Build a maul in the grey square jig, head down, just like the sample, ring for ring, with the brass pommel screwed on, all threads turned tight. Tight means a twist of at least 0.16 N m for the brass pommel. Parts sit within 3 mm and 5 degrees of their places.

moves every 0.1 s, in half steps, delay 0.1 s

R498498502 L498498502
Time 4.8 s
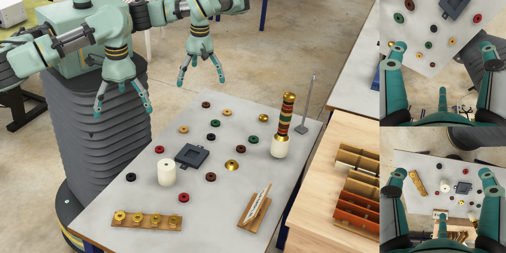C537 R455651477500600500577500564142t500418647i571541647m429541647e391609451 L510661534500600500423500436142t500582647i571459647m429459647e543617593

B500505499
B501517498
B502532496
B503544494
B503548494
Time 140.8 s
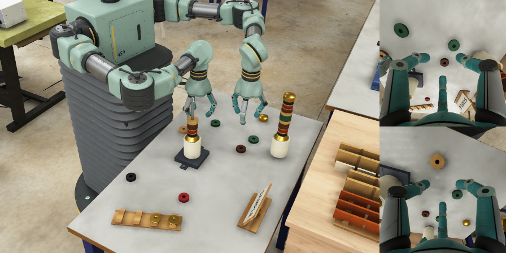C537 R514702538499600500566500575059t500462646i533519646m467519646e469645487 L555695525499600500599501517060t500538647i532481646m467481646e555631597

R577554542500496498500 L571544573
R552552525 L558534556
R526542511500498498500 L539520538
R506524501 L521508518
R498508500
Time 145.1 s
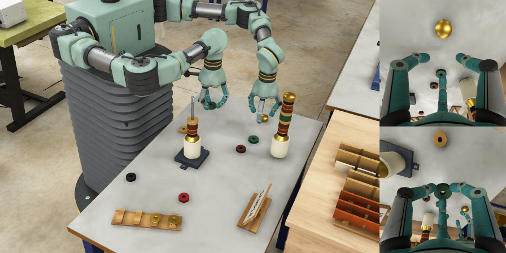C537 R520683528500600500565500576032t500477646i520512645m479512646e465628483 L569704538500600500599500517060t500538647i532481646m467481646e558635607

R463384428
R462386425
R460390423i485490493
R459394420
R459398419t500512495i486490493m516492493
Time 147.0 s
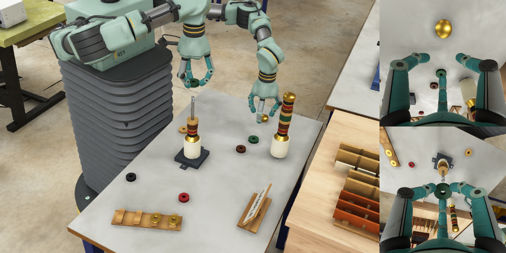C537 R505644496500600500565500576032t500477646i521512646m479512646e441601472 L569704538500600500599500517060t500538647i532481646m467481646e558635607

R495530503 L484498477
R496546501 L473506450
R496548499 L465514428
R496542499 L461526419
R496530499 L462536423
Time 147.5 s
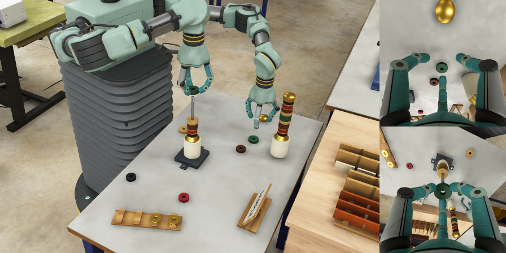C537 R504653497500600500565500576032t500477646i521512646m479512646e441607469 L564706527499600500599501517060t500538647i532481646m467481646e555637597

R498522502 L472540448
R497520504 L483538470
R499526504 L492526490
R499538504
R500558502
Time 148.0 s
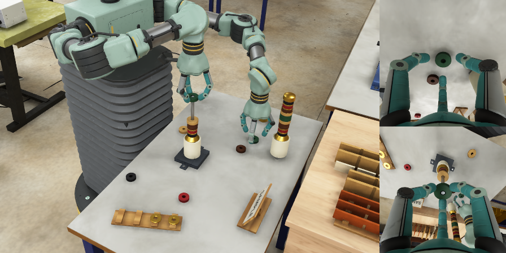C537 R504659497500600500565500576032t500477646i521512646m479512646e441612468 L561714520500600500599500517060t500538647i532481646m467481646e551642589

R498576502e509564487
R498584502
R498578502
R498552502
hold
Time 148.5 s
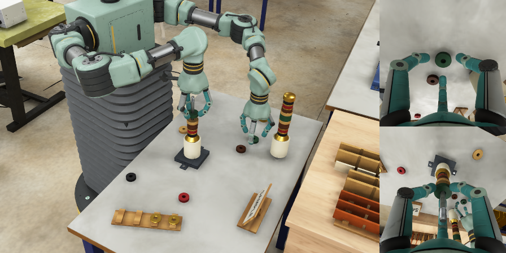C537 R504675497500600500564500576032t500477646i521512646m479512646e442624466 L560714520500600500599500517060t500538647i532481646m467481646e551642589

hold
R498498502
hold
hold
hold
L500498502
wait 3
Rt500506498i493496497m507496497 L499502504t500495500i496502500m504502500
R498494502t500499500i499500500m501500500 L501508504
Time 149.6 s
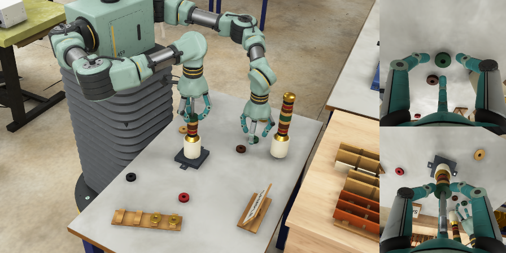C537 R504676497500600500565500576032t500477646i521512646m479512646e442624465 L561714520500600500599500517059t500537647i532481646m467481646e551642589

R498480502t500498500i501501500m499501500 L501516504
R498458502t500497500i502501500m498501500 L502520502t500498500i498502500m503502500
R496426497t500497500i503501500m497502500 L500514502t500491498i490506497m510506497
R494402491t500492500i507504500m493504500 Lt500497500i497502500m503502500
R484392478t500490500i509505500m491505500 Lt500501501i501499501m499500501
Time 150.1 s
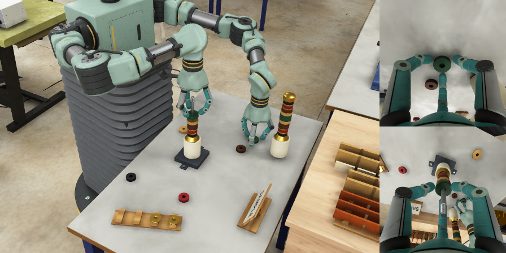C537 R504666496500600500565500576041t500471646i525514646m475514646e441617466 L561717520500600500599500517039t500528646i524486645m476486645e551644589

R474400468t500491500i508505500 Lt500505501
R461428460 L498498502m497498501
R452462456
R437506457
R424542461
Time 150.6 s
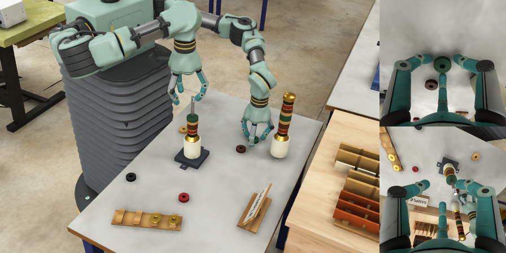C537 R496653488500600500565500576059t500463646i533519646m468518646e431609464 L561717520500600500599500517049t500533647i528484647m472484647e551644589

R416574473
R412590483
R411600495
R414602503
R415598508
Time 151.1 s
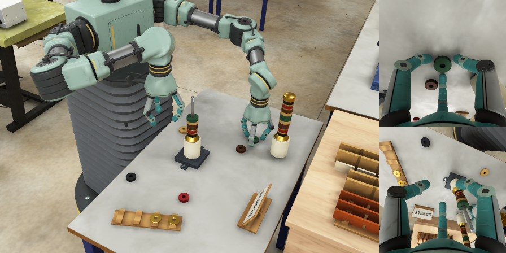C537 R478672484500600500565500576059t500462646i533519646m468518646e414622456 L561717520500600500599500517049t500533647i528484647m472484647e551644589

R418590510
R429568506
R444546503
R467522502
hold
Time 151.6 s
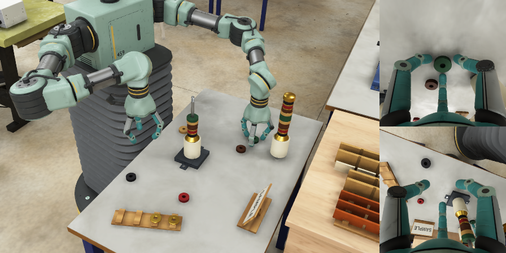C537 R464686484500600500565500576059t500462646i533519646m468518646e401632454 L561717520500600500599500517049t500533647i528484647m472484647e551645589

R495500503
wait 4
R502496502
hold
hold
hold
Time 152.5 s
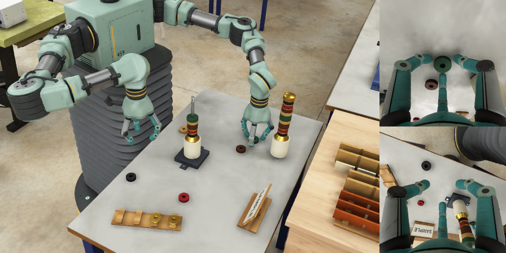C537 R464686484500600500565500576059t500462646i533519646m468518646e401632454 L561717520500600500599500517049t500533647i528483647m472484647e551644589

L499500504t500496500i496502500m504502500
Lt500495500i496503500m504503500
Lt500495500i496503500m504503500
L500502502t500495500i496503500m504503500
Lt500496500i496503500m504502500
L500498502t500496499i495503498m505503498
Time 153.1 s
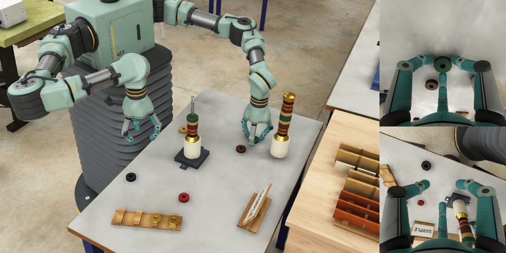C537 R464686484500600500565500576059t500462646i533519646m468518646e401632454 L561717520500600500599500517038t500526647i524486647m477487647e551645589

L498488502t500489496i485508494m515508494
L492472500t500485493i481511490m519511490
L477446493t500486494i482510491m518510491
L460424486t500487495i483509492m516509492
L439404478t500488495i484509493
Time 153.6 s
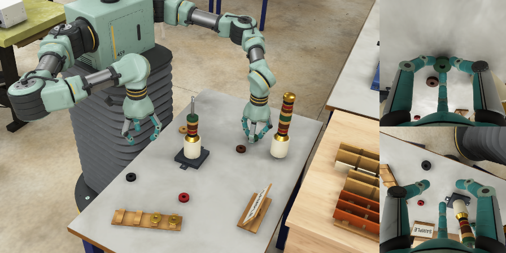C537 R464686484500600500565500576059t500462646i533519646m468518646e401632454 L559712519500600500599500517031t500523646i521488645m480488646e551640589

L426392471
L418388470
L415386467
L414386469
L413386467m515509493
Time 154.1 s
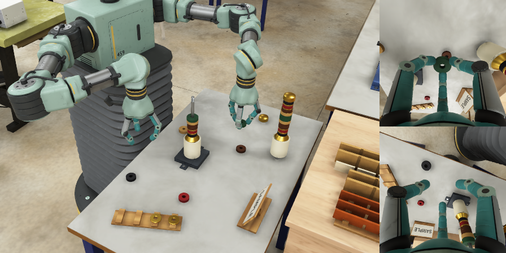C537 R464686484500600500565500576059t500462646i533519646m468518646e401632454 L543690513500600500599500517031t500523646i521488646m480488646e547626583

L415388467t500489495
L413388467i485509493
L413388467
L412388468
L412390468
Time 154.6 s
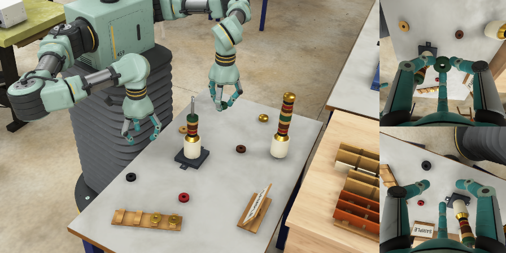C537 R464686484500600500565500576059t500462646i533519646m468518646e401632454 L525666505500600500599500517031t500523646i521488646m480489646e537610573

L412392468
L418402470t500488495i484509492
L428418474
L449448482
L467474490
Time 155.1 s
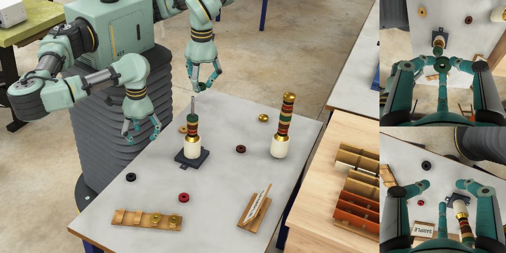C537 R464686484500600500565500576059t500462646i533519646m468518646e401632454 L508646498500600500599500517031t500523646i521488646m480489646e523598565

hold
L496496501m516510492
hold
L497498504
L497498504
